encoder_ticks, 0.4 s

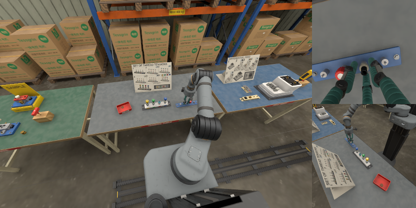R joints 43 -23 72 68 -12 47 -62, 610 -263 38, 0 0 -100, -50 87 0, 30. Torso joints 874. Camera 13 155 880, 60 -11 -80, -18 -98 0
2534,1788,2866,2819,1910,2582,1340,30,874

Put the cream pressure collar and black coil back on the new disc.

2533,1788,2865,2819,1910,2582,1340,14,874
